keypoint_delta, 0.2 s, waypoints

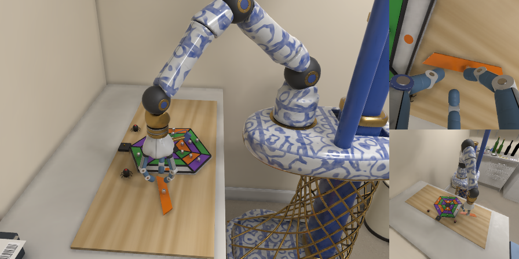R -94 610 747, 0 100 1, -6 1 -100, 33, tips 0 -24 146, 21 12 147, -21 12 147. Base. Camera 675, 1 51 86, 100 -2 0

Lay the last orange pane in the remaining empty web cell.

R511504480501500496501499505t500500501i501500500m500500500 B500500500
